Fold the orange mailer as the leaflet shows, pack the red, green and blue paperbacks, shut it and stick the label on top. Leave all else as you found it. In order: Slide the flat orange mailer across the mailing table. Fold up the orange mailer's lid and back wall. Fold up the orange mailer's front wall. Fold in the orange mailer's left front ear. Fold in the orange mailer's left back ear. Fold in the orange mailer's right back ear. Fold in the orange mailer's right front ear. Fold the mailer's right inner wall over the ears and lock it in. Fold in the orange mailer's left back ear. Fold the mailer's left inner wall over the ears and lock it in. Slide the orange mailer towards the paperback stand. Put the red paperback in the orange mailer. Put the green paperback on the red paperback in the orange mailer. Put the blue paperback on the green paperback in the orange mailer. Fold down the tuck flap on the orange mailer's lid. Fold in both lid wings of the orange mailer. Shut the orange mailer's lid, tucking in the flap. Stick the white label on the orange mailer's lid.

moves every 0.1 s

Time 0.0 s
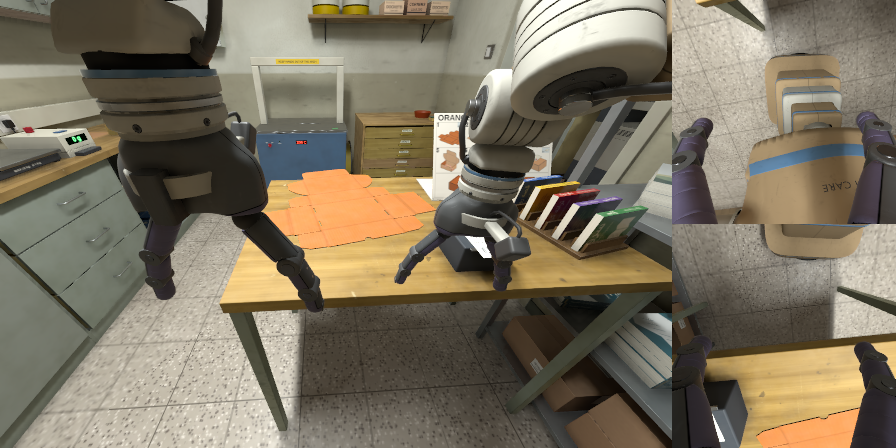C534 R543567313500600500401500510126t500426646i500574647e580489270 L476544288500600500599500490126t500575646i500426647e423478268 E505534

R500499499 L500499499
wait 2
Re500498503 L500500498e499498505
Re501496504 Le498496507
R500500499e502496505 Le498495508
Re502496506 Le498494508
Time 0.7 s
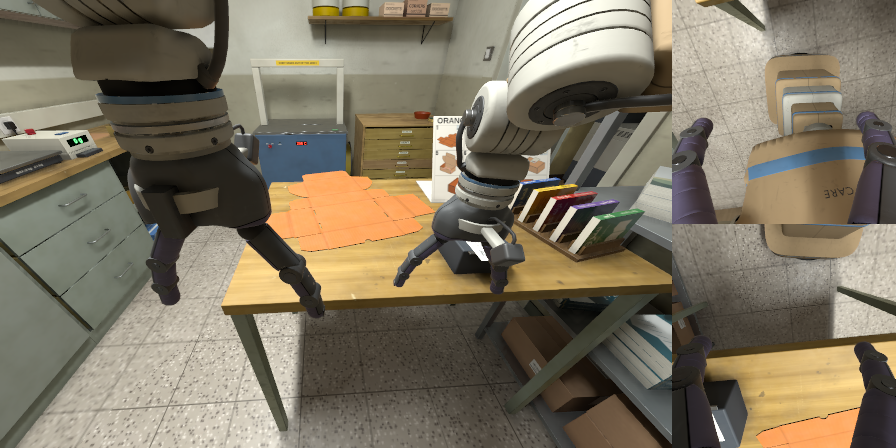C534 R543570313500600500401500510126t500426646i500574647e581491272 L476547288500600500599500490126t500575646i500426647e422479271 E505534

Re502494506 Le498493509
Re501493506 Le498492511
Re501492507 L500500499e498491511
Re502492507 Le498490511
Re502492507 Le499490512
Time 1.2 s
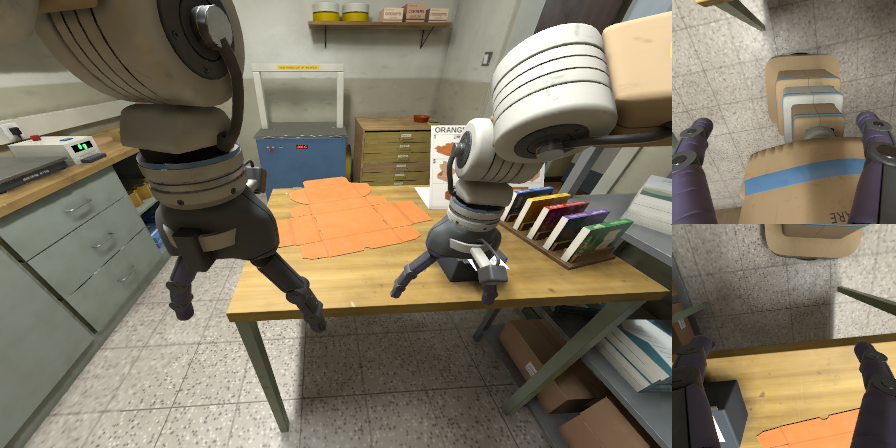C534 R543578314500600500401500510126t500426646i500574647e582495276 L476556290500600500599500490126t500575646i500426647e421482277 E505534

Re501491508 Le499489511
Re501491508 Le500488511
Re500491508 Le500489511
Re500491507 Le501490511
Re500492507 Le501489511
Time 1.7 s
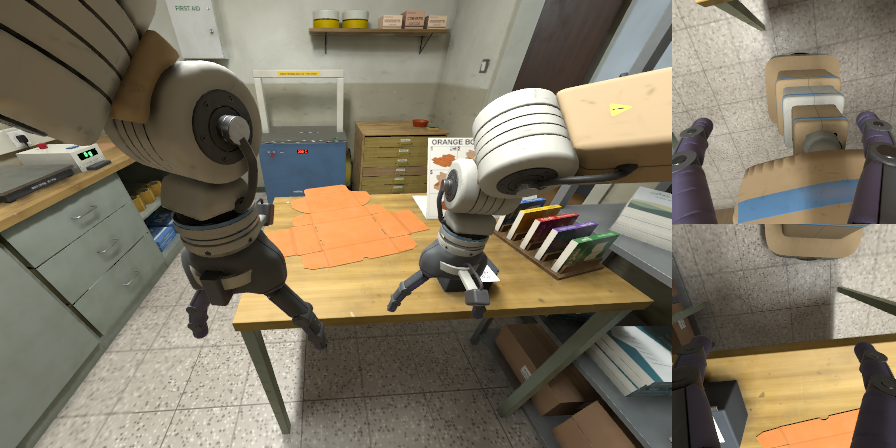C534 R544590315500600499401500510126t500426646i500574647e583501281 L476567291500600500599500490126t500575646i500426647e421487284 E505534

Re500492508 Le502489510
Re499492507 Le503489510
Re499492507 Le503489510
Re499492507 Le503490510
Re498492507 Le503490510
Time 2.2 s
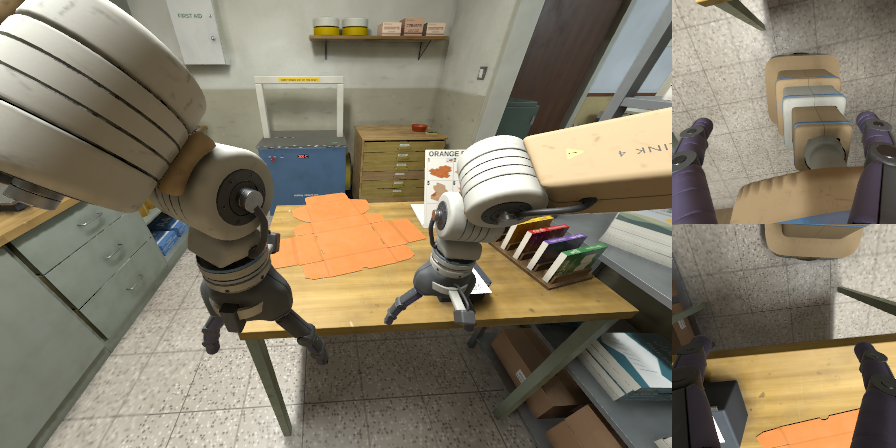C534 R544601316500600500401500510126t500426646i500574647e583507285 L476578292500600500599500490126t500575646i500426647e423492289 E505534

Re498492507 Le504490510
Re498493507 L499498498e505490510
Re498493506 Le504491509
R500498498e498494504 Le504493507
Re499496504 Le503495505
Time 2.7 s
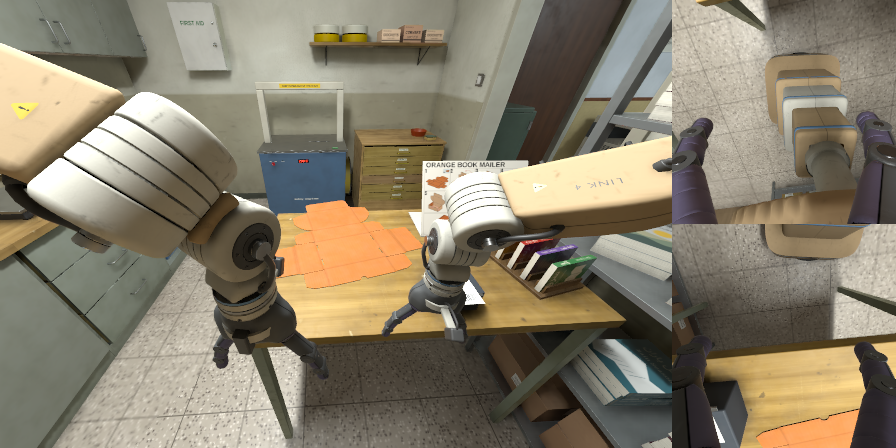C534 R544612317500600500401500510126t500426646i500574647e582513289 L476589292500600500599500490126t500575646i500426647e426497295 E505534

Re499498503 L500498499e502496504
Re499498503 Le502497504
R500497499
hold
hold
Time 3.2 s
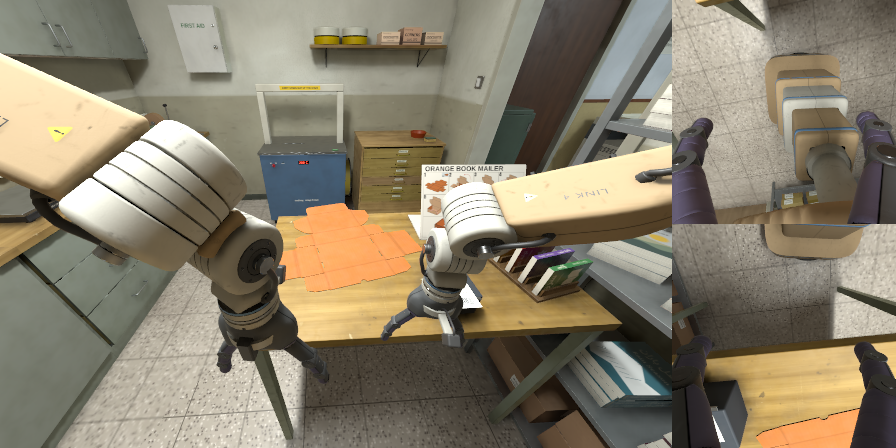C534 R544615317500600500401500510126t500426646i500574647e582516290 L476592292500600500599500490126t500575646i500426647e426499296 E505534

hold
hold
E499502
E494518
E487543
E481565
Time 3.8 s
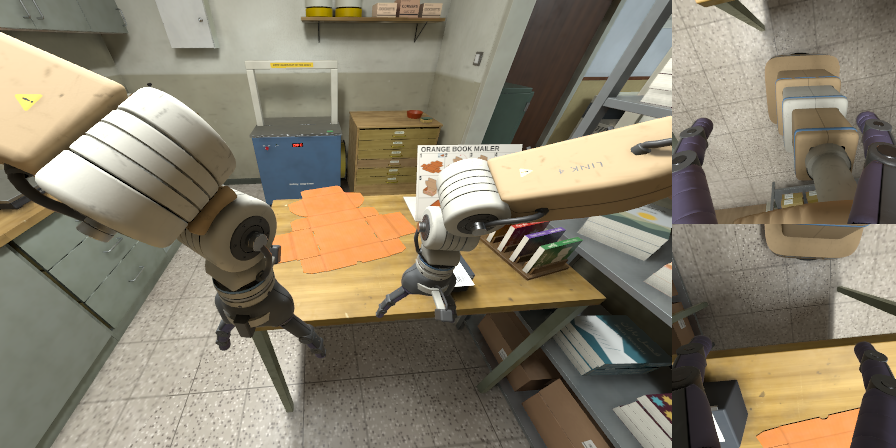C540 R541613319500600500400500507126t500426646i500574647e580513293 L474590292500600500600500493126t500575646i500426647e424497295 E504540

E480566
E486547
hold
hold
hold
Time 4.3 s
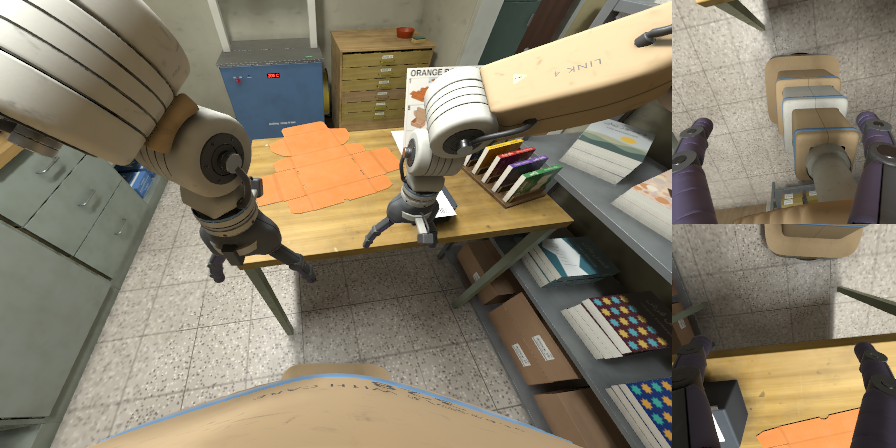C551 R535609324500600500400500501126t500426646i500574647e576510301 L471586293500600500600500499126t500575646i500426647e420493292 E500552

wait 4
Rt500495498i500505498
Rt500486492i500515493
Rt500478485i500523486
Rt500477482i500523484
Rt500485487i500516487
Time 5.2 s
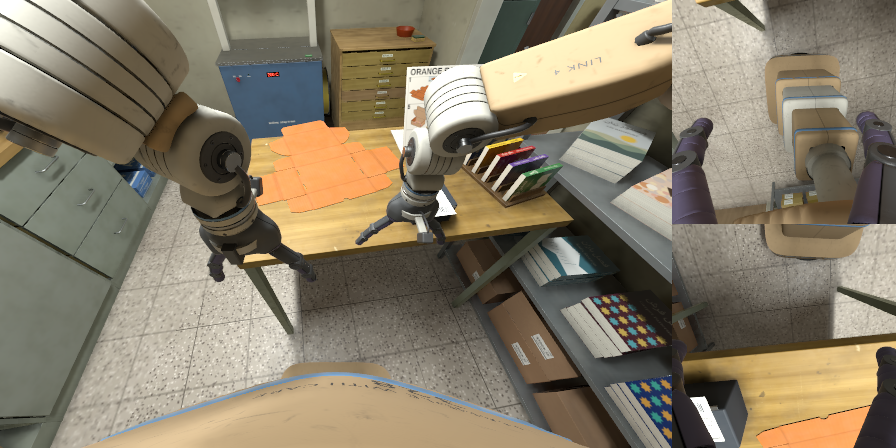C551 R535609324500600500400500501126t500405633i500593636e576510301 L471586293500600500600500499126t500575646i500426647e420493292 E500552

hold
Ri500504497
hold
R502499499501499500500 L500499499500499500500t500495500i500506500
R511498501502493501500 L497501505497493497500t500488500i500512500
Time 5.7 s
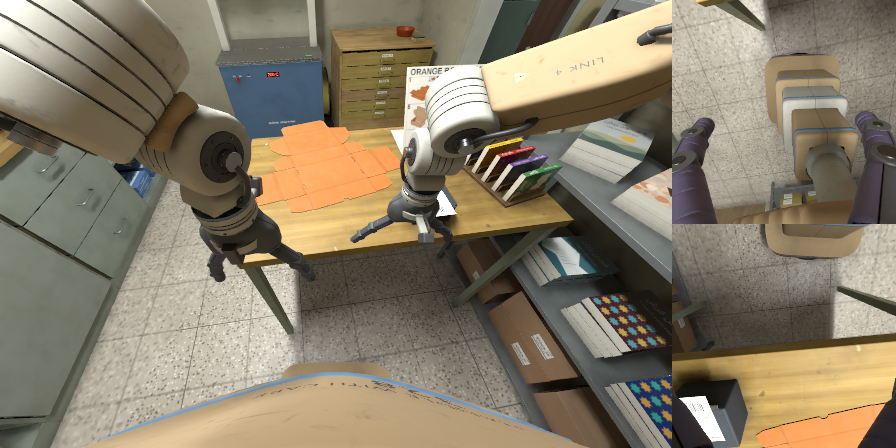C551 R536609324500600500400500499126t500398626i500602629e577509301 L471586294501600499600499501126t500572646i500429647e421493292 E500552

R521497503504487503500 L493503511494487495500t500488500i500512500
R526497504505485503500 L491503513493485494500t500490500i500511500
R526497503505485503500 L492503513493484494500t500493500i500511500
R526497502505484503500e534504492 L492504513493484494500t500495500i500511500
R526497503505484503500e535506491 L491504513493484494500t500495500i500511500
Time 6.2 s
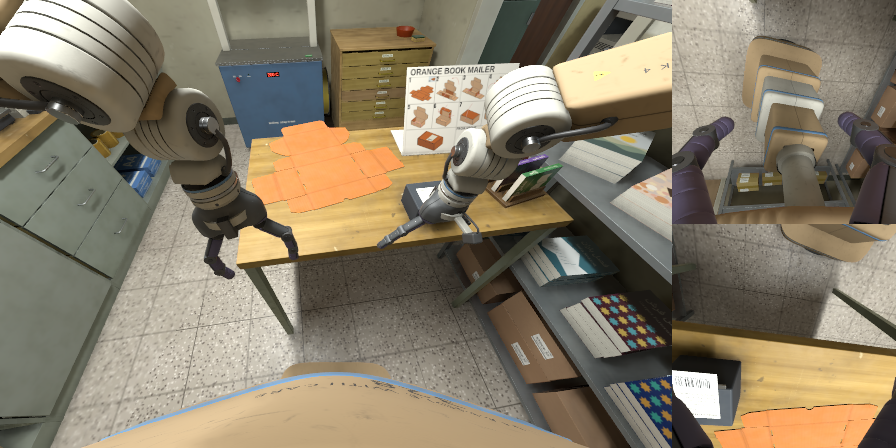C551 R550608326493599508405495470126t500398626i500602629e593509296 L466589301514598487595491531093t500557646i500448647e408502294 E500552

R527497503506484503500e536508488 L491504513493484494500t500494500i500511500
R526497503506484503500e535510486 L491504513493484494500t500493500i500511500
R526497503505485503500e533513485 L492503513493485494500t500492500i500510500
R526497503505485503500e531514484 L492503513493485494500t500492500i500505500
R526498503505484502500e528512483 L492504513493484494500t500492500i500504500
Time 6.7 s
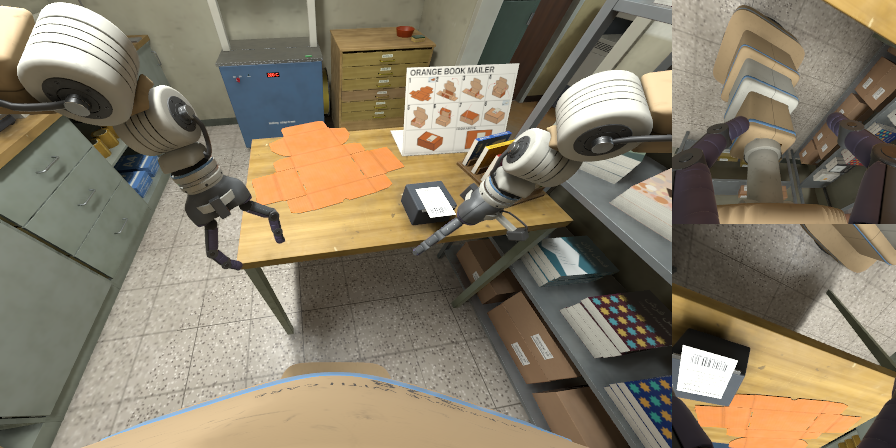C551 R564608329483597515418494443126t500398626i500602629e612515288 L462592309530593480580487559069t500546646i500460647e396510294 E500552

R527497504505484502500e526512482 L491504513493484494500t500492500
R527497504505484503500e524513482 L490504513493484494500t500501500i500506499
R526497503505484503500e521511482 L491504512493484494500t500488498i500523495
R526497504506484503500 L492504512493484494500t500495499i500506499
R526497504506484503500 L491504513493484494500t500497500i500494501
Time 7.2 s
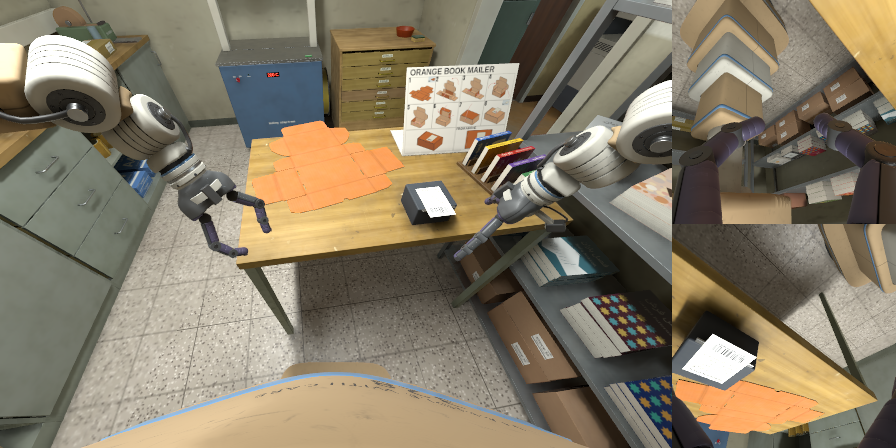C551 R578606332472594518439497421126t500398626i500602629e625520277 L458594317546586479557489581045t500535645i500474645e388518292 E500552

R526497504505484503500e513511487 L491504513493484494500
R524497503505485502500 L491504512493484494500i500491501
R514498501503491501500 L491504512493484494500
R504498500 L491504512493484494500
L491504512493484494500
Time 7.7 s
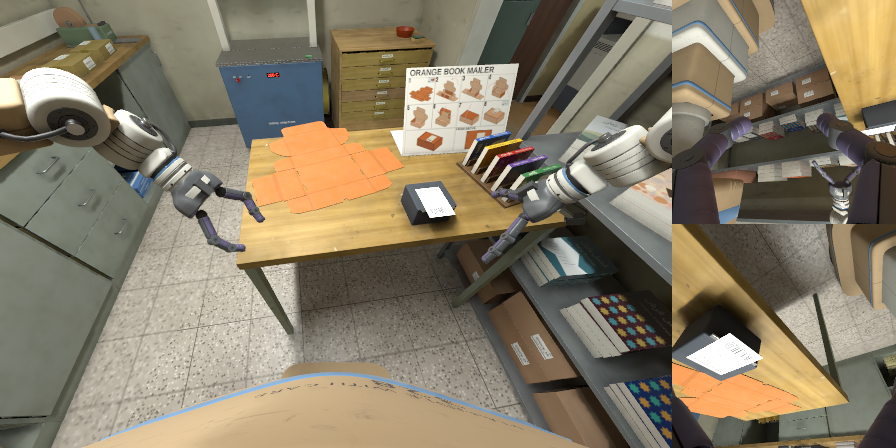C551 R587606333466593517454500411126t500398626i500602629e630524272 L454597324561577484529497596059t500538646i500462647e381526289 E500552

R499498499 L491504512493484494500
L491504512493484494500
L492504512493484494500
L492504512493484494500
L492504512493484494500
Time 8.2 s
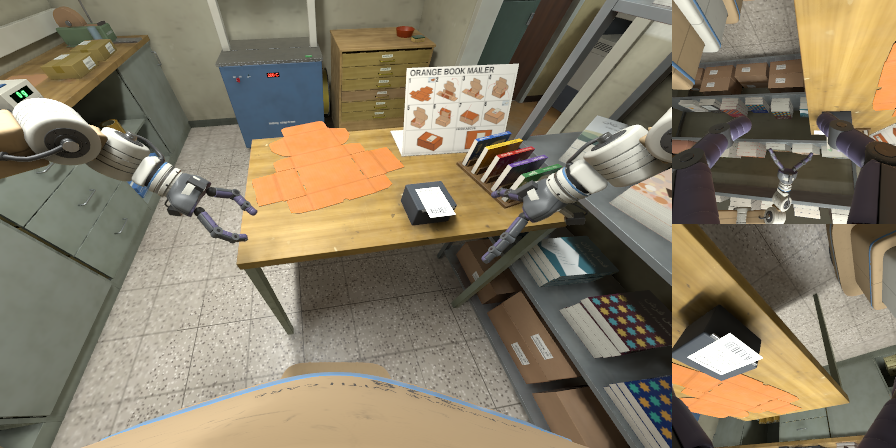C551 R587606333467593517454500411126t500398626i500602629e630524272 L450600332573568494499510600060t500538646i500462647e376534285 E500552

L492503512493484493500
L492503512493484494500
L491504512493484494500
L492504512493484494500
L492504512493484494500
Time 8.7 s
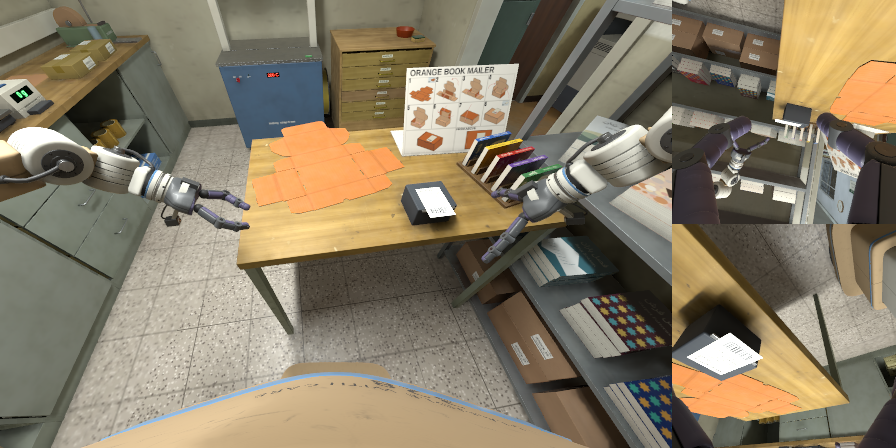C551 R587606333467593517454500411126t500398626i500602629e630524272 L446602340580559508472525593060t500538646i500462647e373541281 E500552

L493503512493484494500
L492504512493484494500
L492504511493484494500
L493503511493484493500
L493503512493483493500
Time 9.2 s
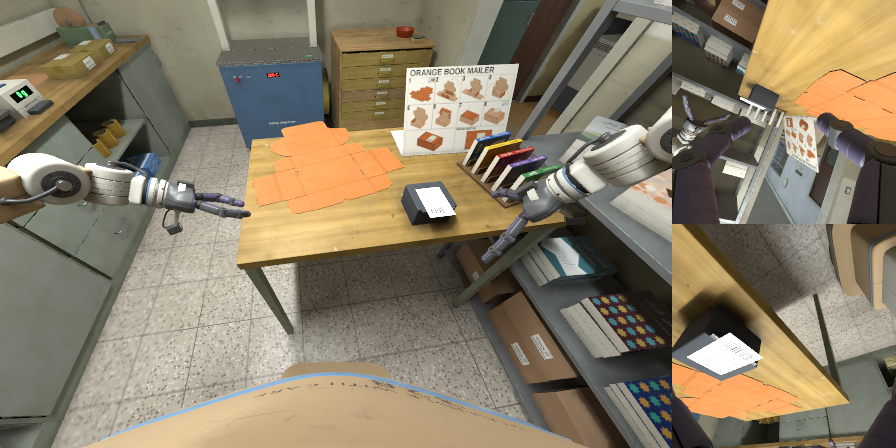C551 R587606333467593517454500411126t500398626i500602629e630524272 L442605347582552524450542576060t500538646i500462647e370547277 E500552

L493504512493483494500
L493504511493484494500
L492504511493484494500
L493503512493484494500
L493503512493484494500e500505498
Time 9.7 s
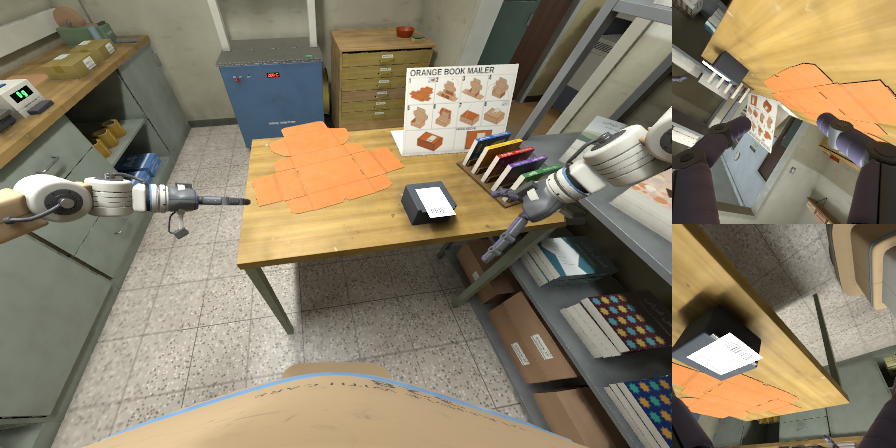C551 R587606333467593517454500411126t500398626i500602629e630524272 L438607355577548542437558551060t500538646i500462647e369552273 E500552

L494503511493485495500
L496501506496491497500
hold
hold
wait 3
R500498498 L501498498
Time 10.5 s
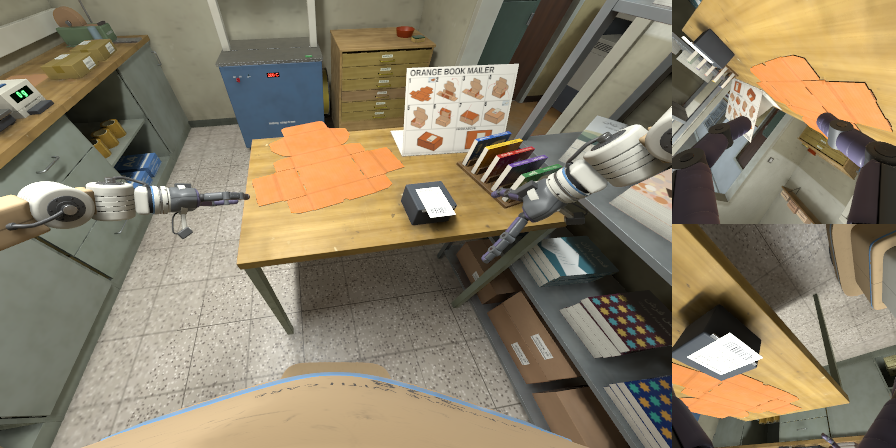C551 R587606333467593517454500411126t500398626i500602629e630524272 L436608358574547548434562541060t500538646i500462647e369553272 E500552

L501497498
R500498498
hold
L500499498
L499499499500498499500
L497501504497493497500
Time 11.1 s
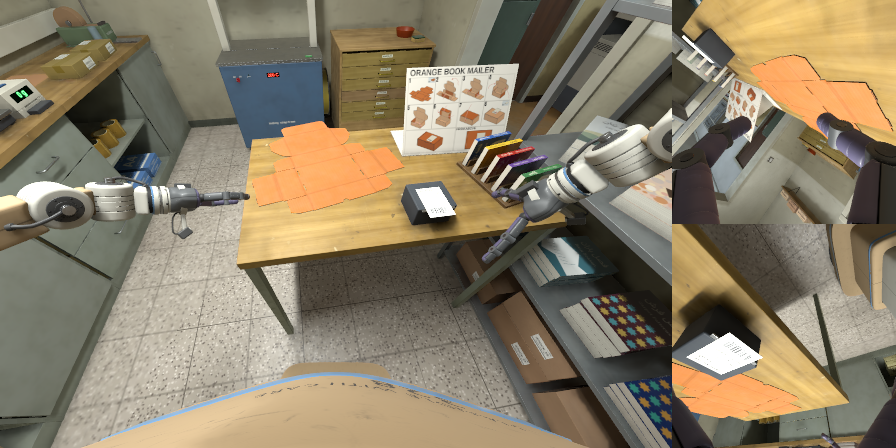C551 R587606333467593517454500411126t500398626i500602629e630524271 L436608358574547548433563540060t500538646i500462647e368553272 E500552

L495502509495488496500
L496501507496491497500
hold
hold
hold
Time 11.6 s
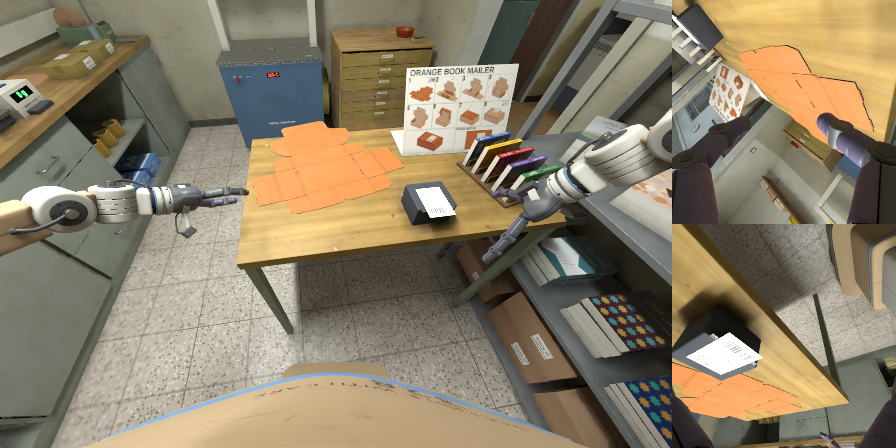C551 R587606333467593517454500411126t500398626i500602629e630524272 L435609361570547554432568529060t500538646i500462647e369554272 E500552

B501498502
B504494510
B508487521
B512480531
B516474541
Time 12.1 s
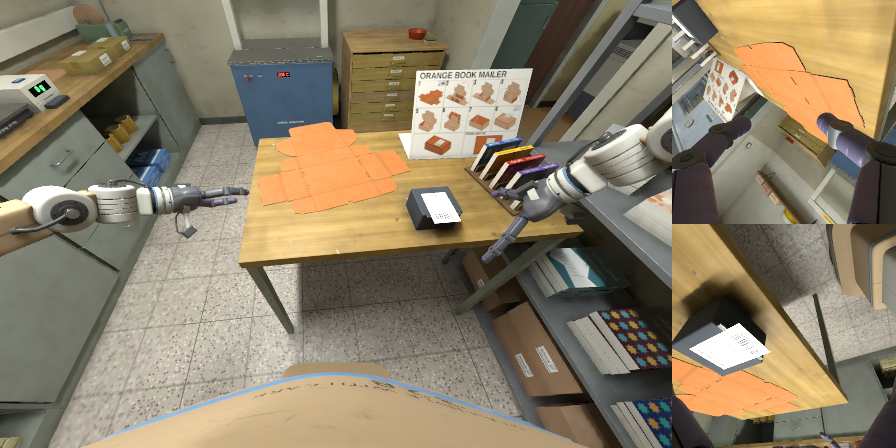C551 R587606333467593517454500411126t500398626i500602629e631524272 L435609361570547554432568529060t500538646i500462647e370555272 E500552

B521469551
B525464559
B527459565
B530456572
B532454576
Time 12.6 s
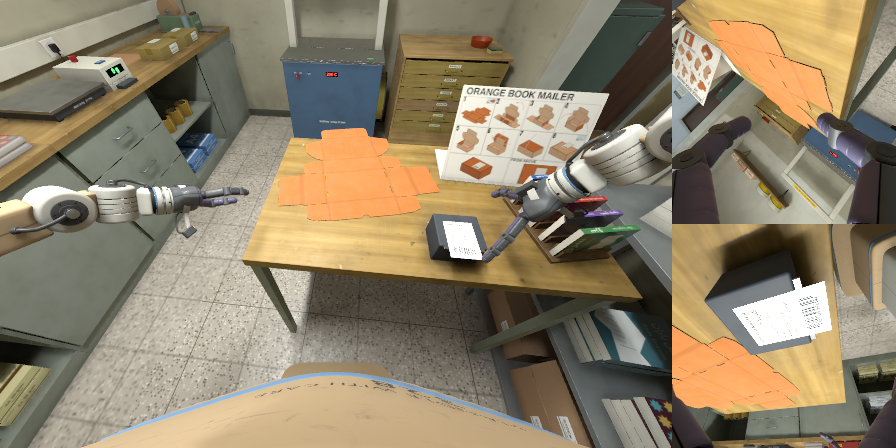C551 R587606333467593517454500411126t500398626i500602629e630524272 L435609361570547554432567529060t500538646i500462647e369555272 E500552

B534451579
B534451580
B533452578
B532453576
B531455574
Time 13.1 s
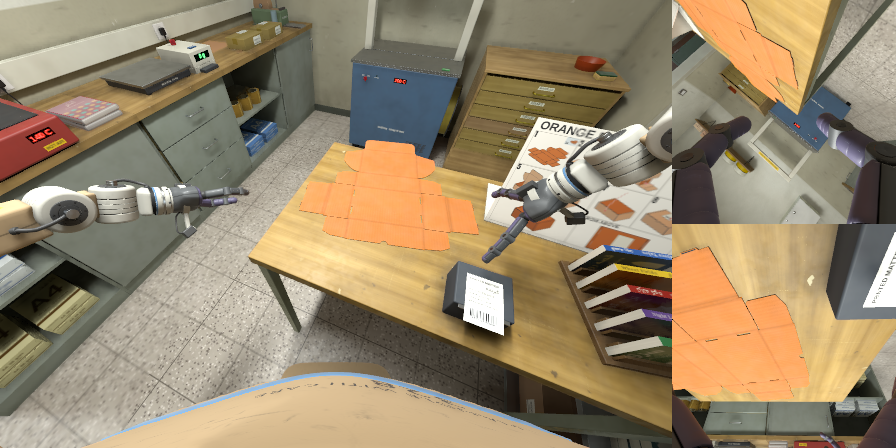C551 R587606333467593517454500411126t500398626i500602629e630524272 L435609361570547554432567529060t500538646i500462647e368555272 E500552

B529459568
B526461563
B523466555
B518472545
B514477536
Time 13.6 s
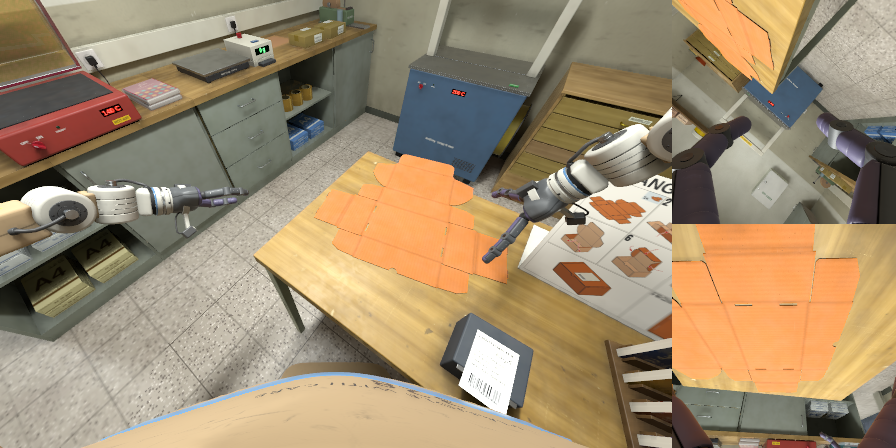C551 R586606333467593517454500411126t500398626i500602629e630524271 L435609360570547554432567529060t500538646i500462647e368554271 E500552

B510484525
B506491515
hold
hold
hold
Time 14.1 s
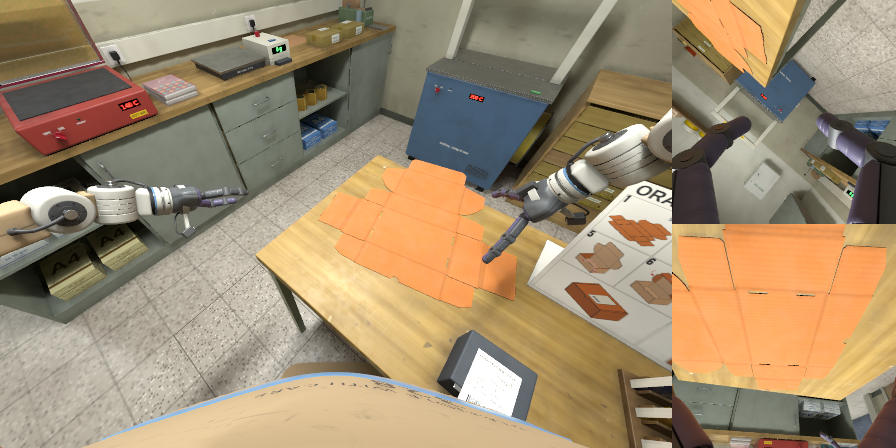C551 R587606333467593517454500411126t500398626i500602629e630524271 L435609360570547554432567529060t500538646i500462647e368554271 E500552

hold
hold
R501517499
R502535499
R503542500
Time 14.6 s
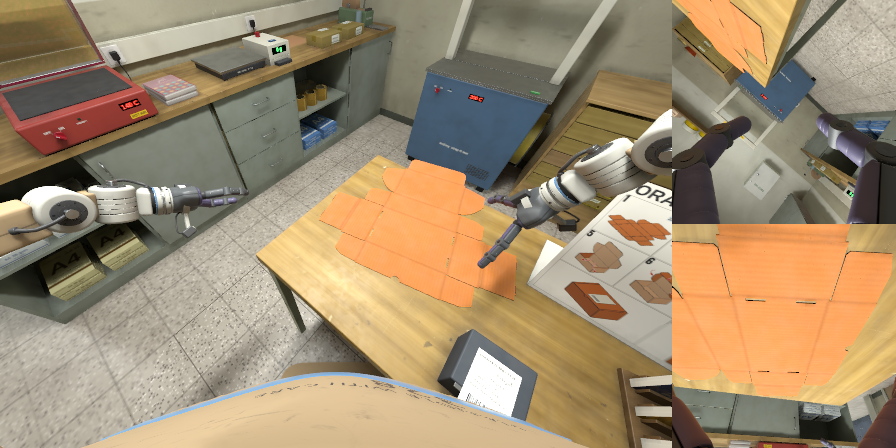C551 R587614333467593517454500411126t500398626i500602629e630527273 L435609361570547554432567529060t500538646i500462647e369554272 E500552

R502541499
R502541499
R502539499
R502524499
hold
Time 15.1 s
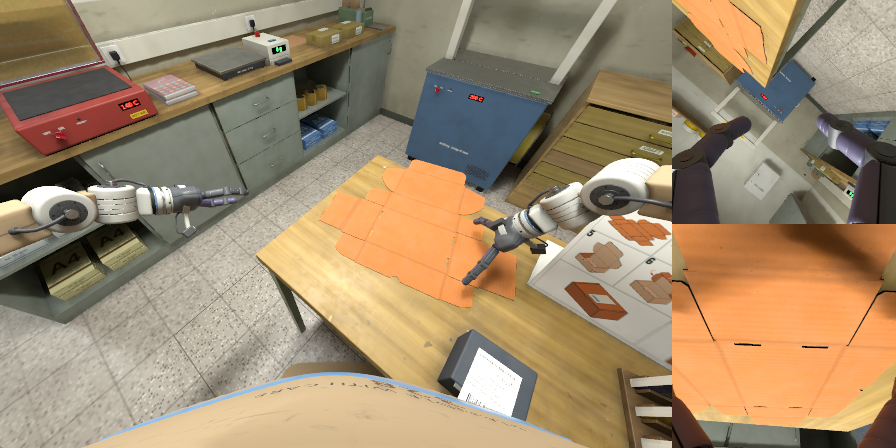C551 R588634333467593517454500411126t500398626i500602629e628537277 L435609361570547554432567529060t500538646i500462647e369554271 E500552

hold
hold
hold
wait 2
R500498500
hold
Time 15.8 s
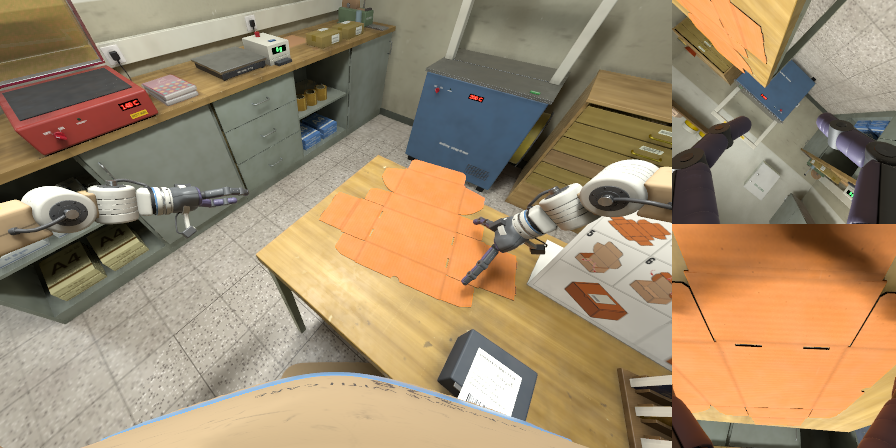C551 R588634334467593517454500411126t500398626i500602629e628537277 L435609361570547554432567529060t500538646i500462647e369554272 E500552

hold
hold
R500511499
R501523499
R501526499
R497522498
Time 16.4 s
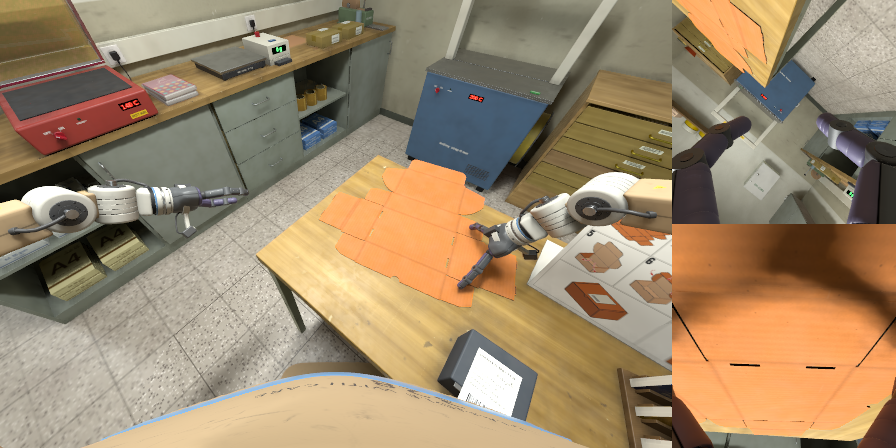C551 R588642334467593517454500411126t500398626i500602629e626542279 L435609361570547554432567529060t500538646i500462647e369554272 E500552

R481513497500494500500
R463507495500487500500
R453507495500484500500t500501501
R453507495500485499500i500497503
R453507494500485499500i500496503
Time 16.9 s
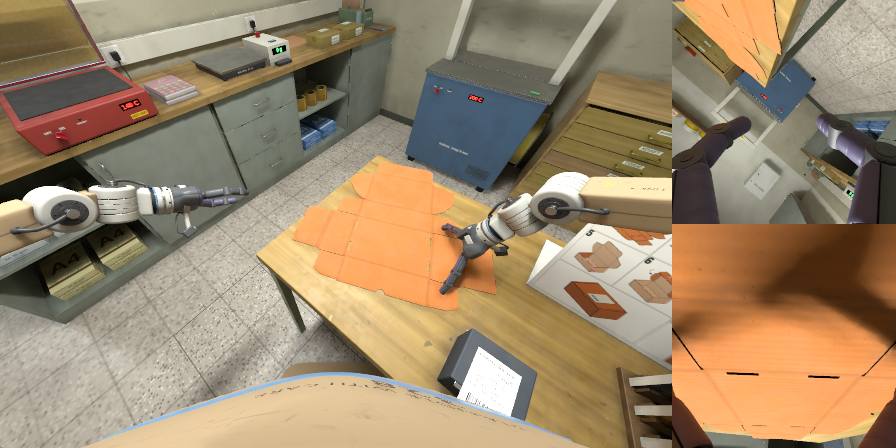C551 R571644334464593510473500404126t500398626i500605626e618544288 L435609361570547554432567529060t500538646i500462647e369555272 E500552

R453506494500485500500t500502501
R452506494500485500500i500495504
R453507495500486500500i500495504
R453507496500486500500i500494504
R452507495500486500500
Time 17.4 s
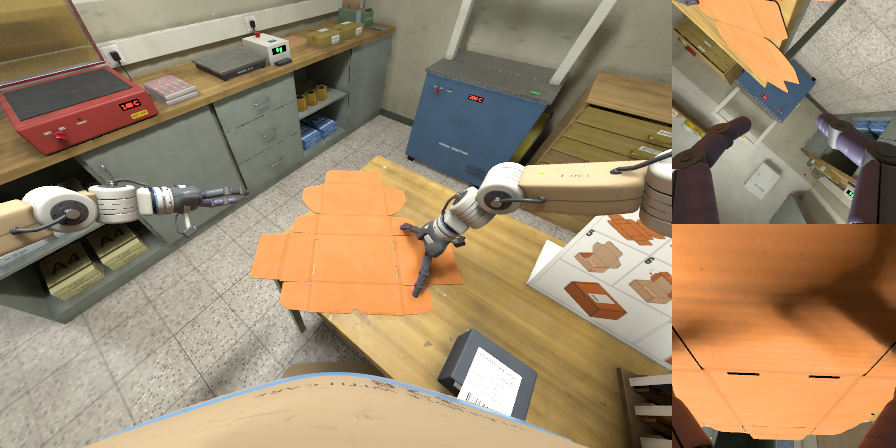C551 R546644333462593500500500400126t500398626i500604627e602545299 L435609361570547554432567529060t500538646i500462647e369555272 E500552

R452507495500487500500t500502501i500493505
R457507495500488500500e459505513
R472507495500492500500
R490507496i500493505
hold
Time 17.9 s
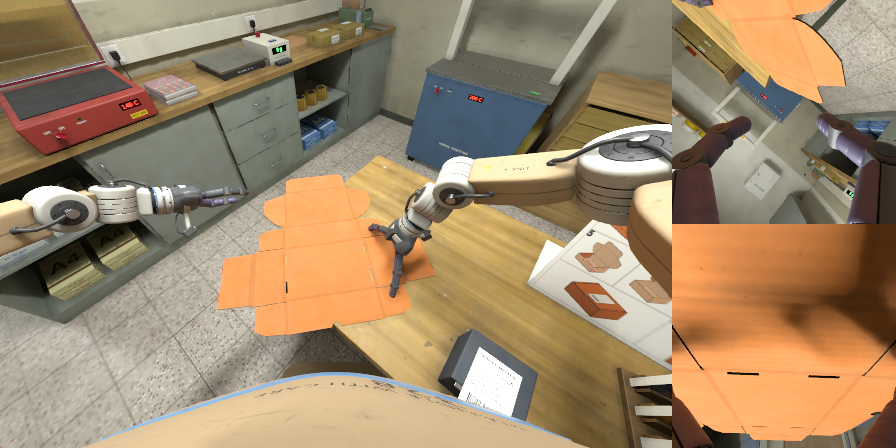C551 R529643332463593494516500401126t500398626i500604627e588545304 L435609361570547554432567529060t500538646i500462647e369555272 E500552

Rt500502501i500492505
R499505496 L502502499
R499493496 L511518500500499500500
R499482497501501501500i500493505 L522535501
R501482499502507503500 L527543500500498500500
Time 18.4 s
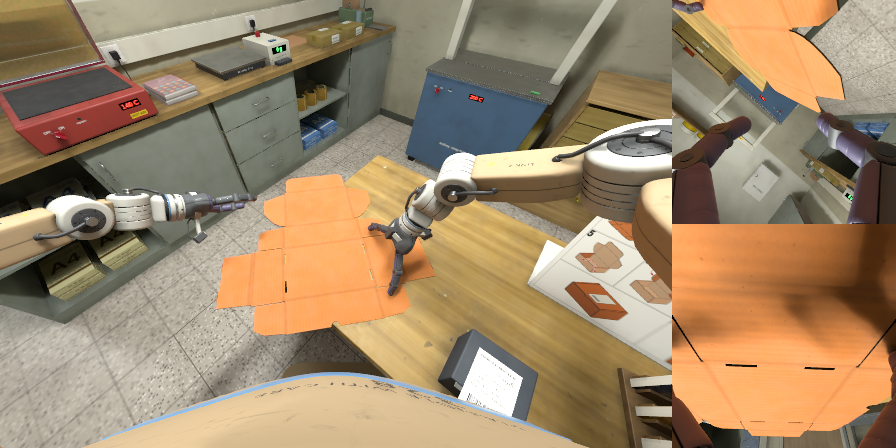C551 R529640331463593494516500401126t500400627i500596632e589543303 L440617361570547554432568529060t500538646i500462647e373559274 E500552

R504491497502513505500t500499500i500504498 L525539499500498500500
R505495496502516506500i500506496 L517525498
R505496496502517506500t500499499 L506508498
R503496497503517506500
R503496497503516506500
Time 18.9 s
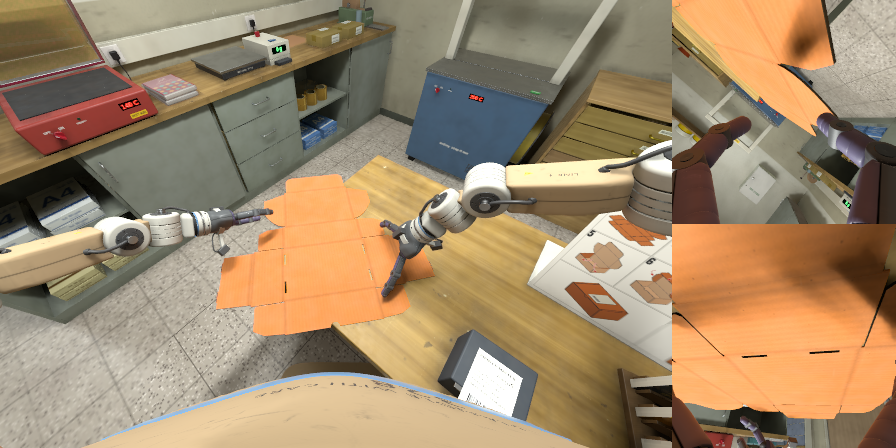C551 R530637330455589510488504401126t500399627i500602629e602545298 L446629361569547555432568528060t500538646i500462647e377567276 E500552

R502497497502516507500
R501498497502516507500
R501499497503516506500
R500499497503516506500
R499500497502516506500
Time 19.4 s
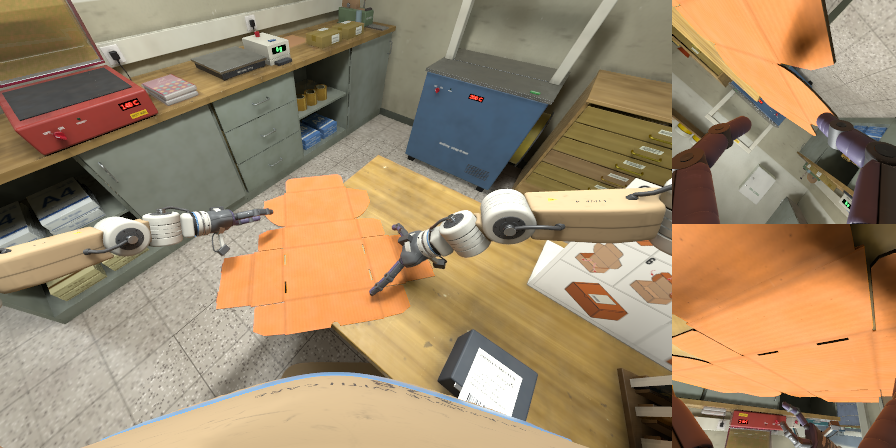C551 R530636330450582528458506410126t500400627i500602629e611551292 L446629361569547555432568528060t500538646i500462647e377567277 E500552

R498501497502516506500e504511494
R497501496503516506500 L501499499
R497501496503516505500
R497501497503517506500
R496501497503516506500
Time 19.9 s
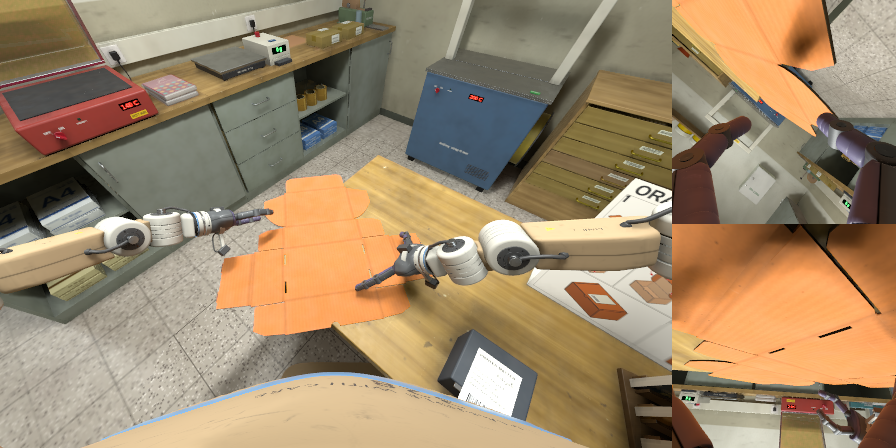C551 R529637329454575547432503427126t500400627i500602629e612559288 L446629361569547555432568528060t500538646i500462647e378567277 E500552

R496502497503516506500
R497503497502515505500
R499507497501510503500
R499511498
R500513499
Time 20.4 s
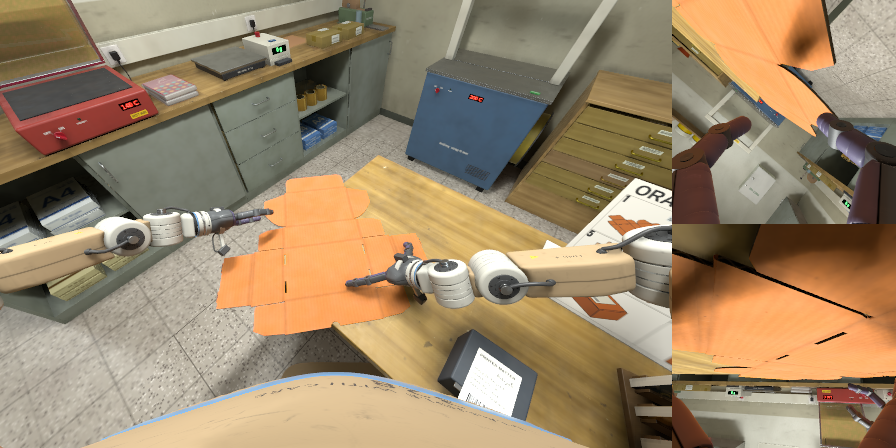C551 R528641329460571558418500443126t500400627i500602629e610567286 L446629361569547555432568528060t500538646i500462647e378567277 E500552

R500512499
R501508499
R502508498t500499500
hold
hold
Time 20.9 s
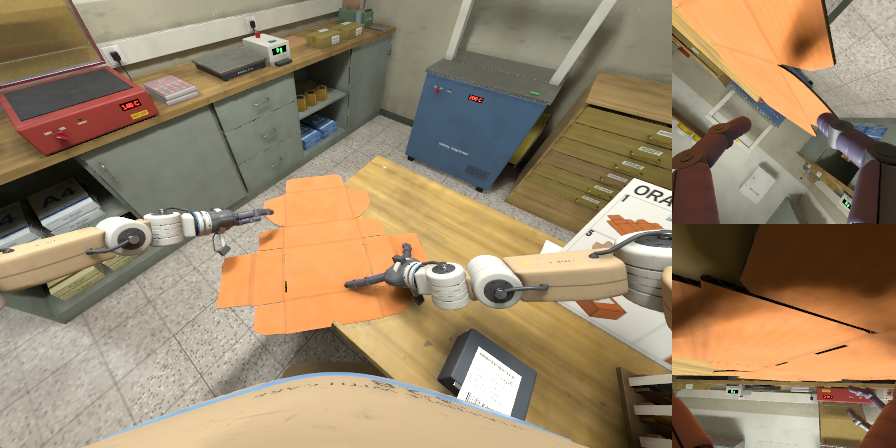C551 R527643330460571558418500443126t500398626i500603628e610569286 L446629362569547555432568528060t500538646i500462647e378567278 E500552

hold
R502507498500500500500
L501498500
hold
hold
hold
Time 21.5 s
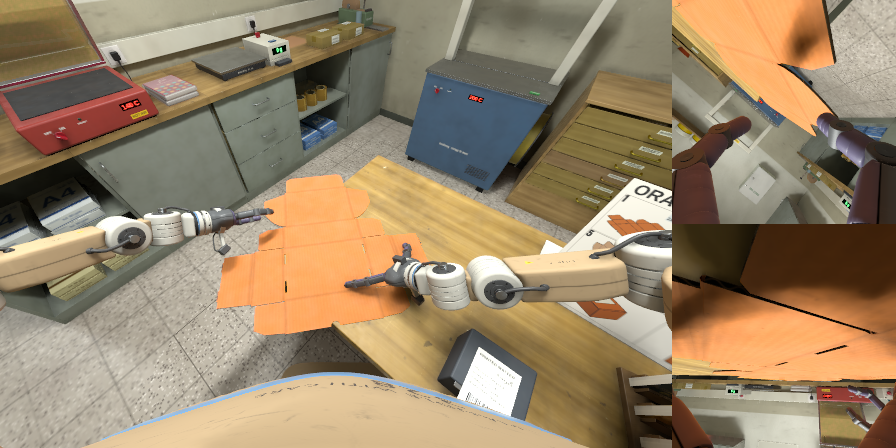C551 R527643330459570558418500443126t500398626i500603628e610569286 L446629362569547555432568528060t500538646i500462647e378567278 E500552

L502518500
L505535502
Rt500501501i500499501 L513525503
L521507502
L525499502
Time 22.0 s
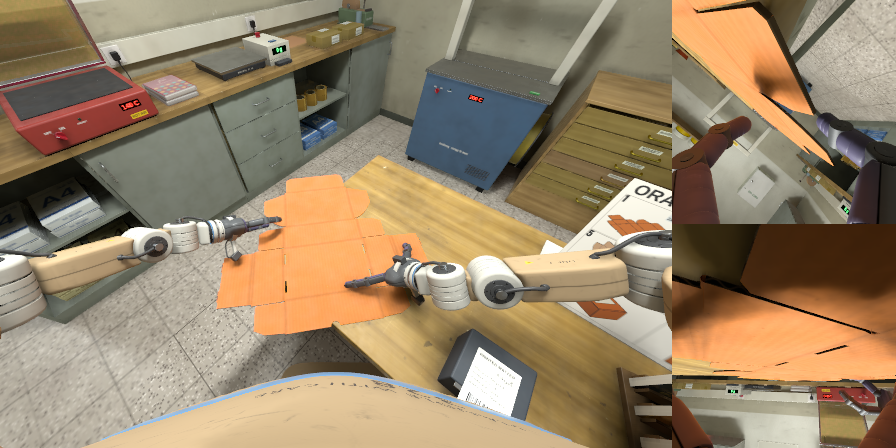C551 R527643329459570558418500443126t500398626i500603628e610569286 L451639363569547555432568528060t500538646i500462647e385574280 E500552

L526498503
L525497504
Rt500502501 L523495503501501501500
L515486499504506503500
L506477495507511506500e493482508
